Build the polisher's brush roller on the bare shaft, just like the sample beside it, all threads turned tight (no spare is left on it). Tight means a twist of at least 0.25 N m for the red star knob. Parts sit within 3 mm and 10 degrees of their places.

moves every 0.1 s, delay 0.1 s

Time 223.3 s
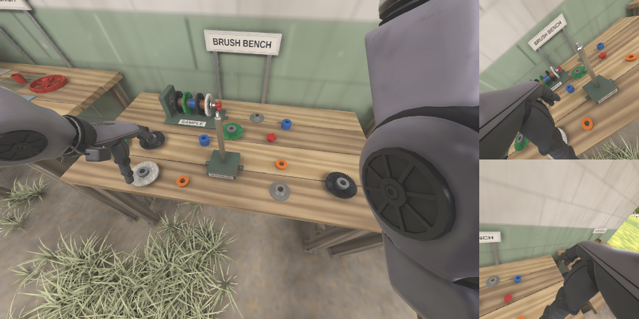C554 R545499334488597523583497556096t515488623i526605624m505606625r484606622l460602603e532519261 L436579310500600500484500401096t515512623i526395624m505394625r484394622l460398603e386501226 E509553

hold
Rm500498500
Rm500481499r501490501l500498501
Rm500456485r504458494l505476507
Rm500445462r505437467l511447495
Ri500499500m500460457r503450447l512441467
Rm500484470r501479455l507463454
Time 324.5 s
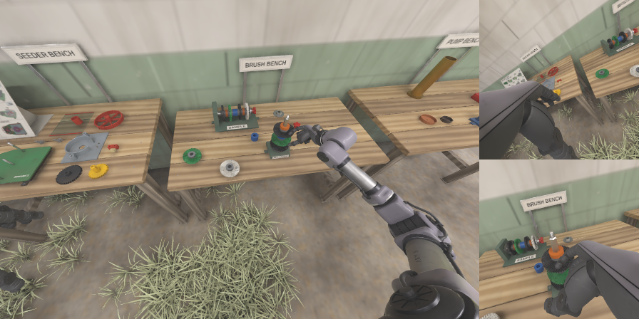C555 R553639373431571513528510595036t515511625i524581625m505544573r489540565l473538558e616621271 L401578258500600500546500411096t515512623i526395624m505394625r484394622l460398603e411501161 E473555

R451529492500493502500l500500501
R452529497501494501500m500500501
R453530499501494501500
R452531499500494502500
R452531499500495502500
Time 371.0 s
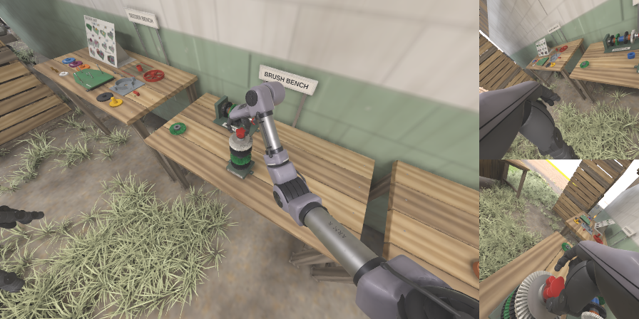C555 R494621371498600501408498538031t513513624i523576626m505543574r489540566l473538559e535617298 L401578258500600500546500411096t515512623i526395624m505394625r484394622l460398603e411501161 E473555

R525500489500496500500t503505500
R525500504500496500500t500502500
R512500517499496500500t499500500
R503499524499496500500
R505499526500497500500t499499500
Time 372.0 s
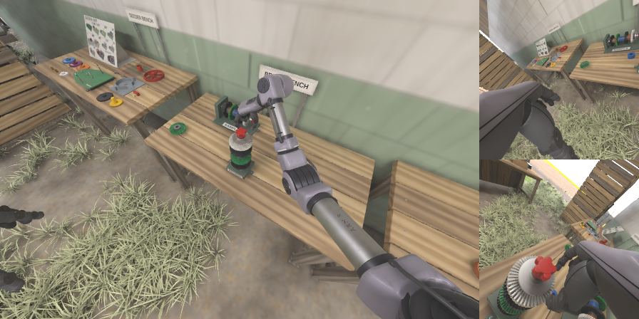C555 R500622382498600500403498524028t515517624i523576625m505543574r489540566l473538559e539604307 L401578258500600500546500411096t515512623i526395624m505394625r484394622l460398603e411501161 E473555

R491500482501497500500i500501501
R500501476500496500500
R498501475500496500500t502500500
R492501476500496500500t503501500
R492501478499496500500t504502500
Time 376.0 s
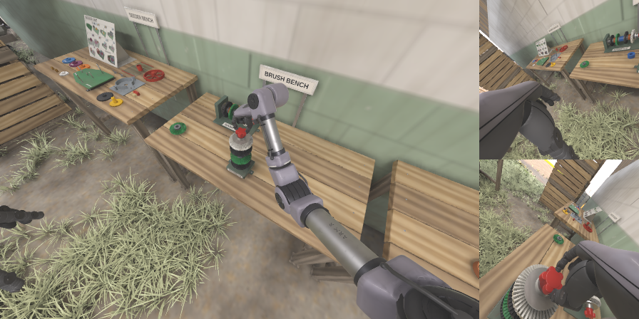C555 R500622375498600501423498564013t512528624i522567624m505545563r488542556l472540551e537619297 L401578258500600500546500411096t515512623i526395624m505394625r484394622l460398603e411501161 E473555

R502499499500530500500
R502499499500530500500
R502500499501530500500
R502500499501530499500
R501499499500530499500
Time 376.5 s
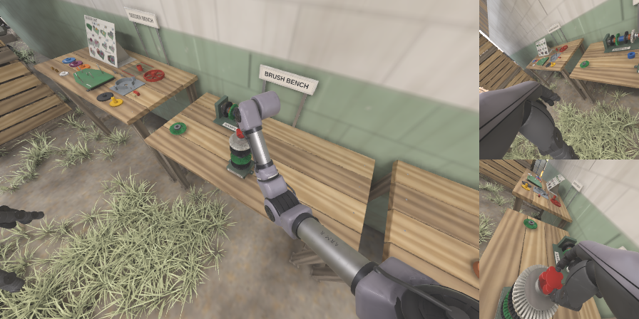C555 R501622374498600502466498594013t512528624i522568625m505545563r488542556l472540551e527623289 L401578258500600500546500411096t515512623i526395624m505394625r484394622l460398603e411501161 E473555

R501499499500530500500
R501499498500529500500
R501499498500530500500t510526490i498477491
R501500498500530499500
R501499498500528499500
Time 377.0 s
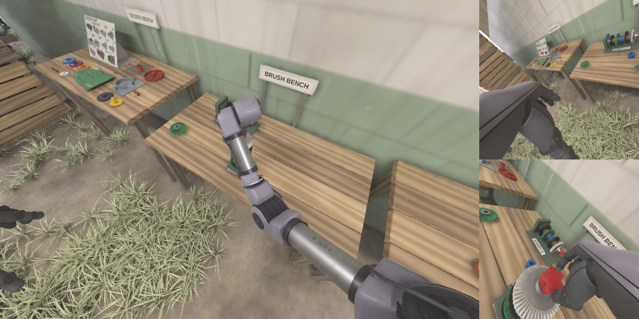C555 R501622373499600502519499598013t511528624i522568625m505545563r488542556l472540551e517620286 L401578258500600500546500411096t515512623i526395624m505394625r484394622l460398603e411501161 E473555

R501499499500521499500
R501499499500515500500t512526491
R501499499500512500500
R501499499500511500500
R501499499500511500500
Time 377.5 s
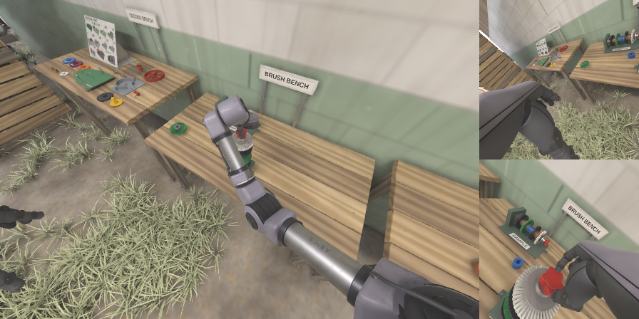C555 R501622373500600502548498588013t510528623i522568625m505545563r488542556l472540551e514617286 L401578258500600500546500411096t515512623i526395624m505394625r484394622l460398603e411501161 E473555

R501499499500511500500t514526490i498476491
R501499499499511500500
R501500500500497500500
hold
Rt515527490
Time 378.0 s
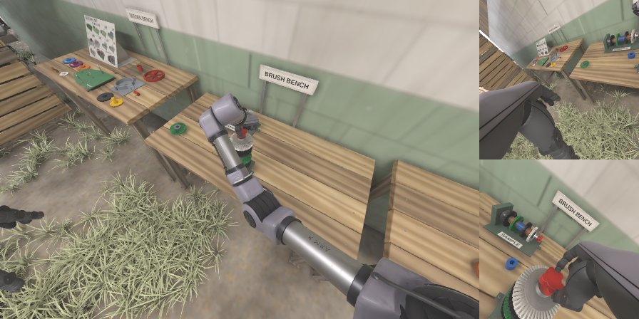C555 R501622372500600503553498585013t512528624i522567625m505545563r488542556l472540551e514616286 L401578258500600500546500411096t515512623i526395624m505394625r484394622l460398603e411501161 E473555

R500500501
hold
R500500501500500500500t508515496i499486496
R500500501500498500500t501501500i500499500
R500500501500497500500t500499500i500501500
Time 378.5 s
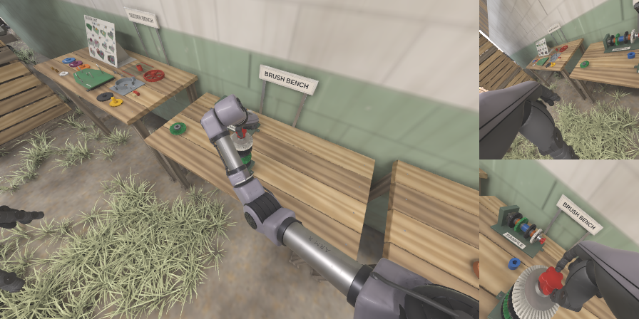C555 R501622372500600502551498586014t512527624i522567625m505545563r488542556l472540551e514617286 L401578258500600500546500411096t515512623i526395624m505394625r484394622l460398603e411501161 E473555

R500500501500498500500
R500500500500499500500t501500500i500501500
R500500500i500501500
R500494500t501497499i500505500
R501482501t503489500i501511501m500499505r500499504l500499504
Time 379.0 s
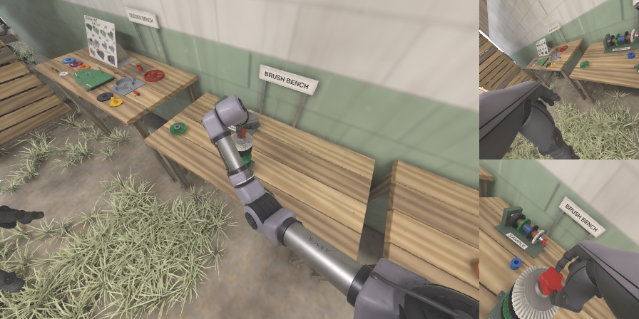C555 R501622373500600502549498587018t512524624i523570625m505545563r488542556l472540551e514616286 L401578258500600500546500411096t515512623i526395624m505394625r484394622l460398603e411501161 E473555

R508473503500497500500t503485500i501512501m500500506r500499505
R524473506500491500500t502486500i501512500m500500506r500499505l500499505
R539478508500486500500t501490500i501510500m500500506r500499505l500499504
R547484509500483500500t500495501i500506500m500499505r500499505l500499504
R548488510500482500500i500502500
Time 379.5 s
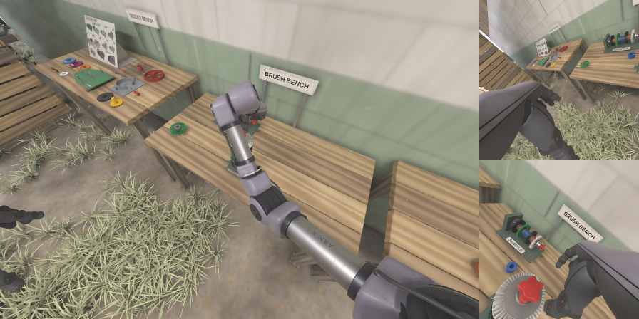C555 R512610375499600503535498594044t515507624i524587626m505544572r489541563l473538557e524615294 L401578258500600500546500411096t515512623i526395624m505394625r484394622l460398603e411501161 E473555

R547489510500483500500i500499500
R543489509500485500500i500498500
R534492507500488500500
R521495505500492500500t500501500
R509498502
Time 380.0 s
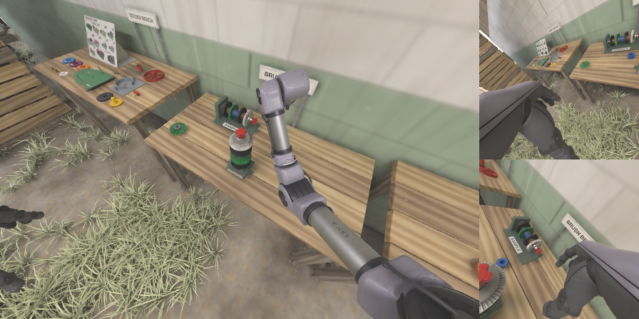C555 R534605380499600502509498600044t515505625i524587626m505543574r489540566l473538559e545616301 L401578258500600500546500411096t515512623i526395624m505394625r484394622l460398603e411501161 E473555

hold
hold
R500500500500500500500
hold
R500500500
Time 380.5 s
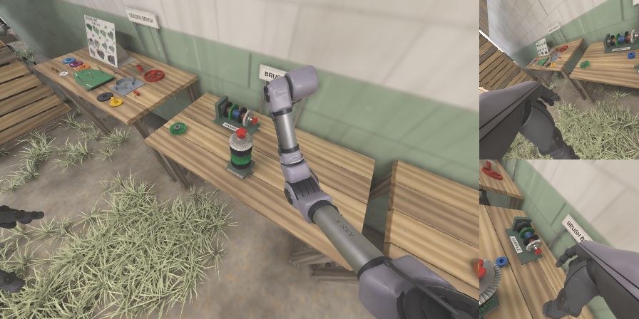C555 R535605380499600502507498600044t515506625i524586626m505543574r489540566l473538559e546616302 L401578258500600500546500411096t515512623i526395624m505394625r484394622l460398603e411501161 E473555

hold
hold
hold
hold
hold
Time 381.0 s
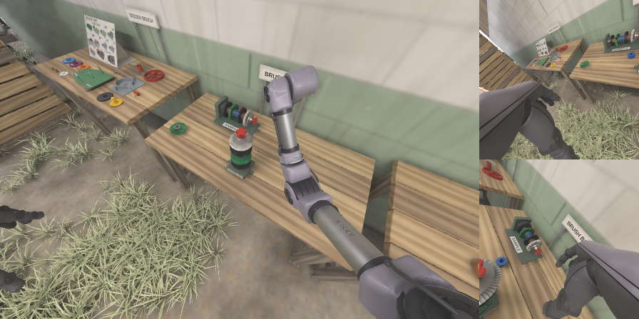C555 R535605380499600502507498600044t515506625i524586626m505543574r489540566l473538559e546616301 L401578258500600500546500411096t515512623i526395624m505394625r484394622l460398603e411501161 E473555

done
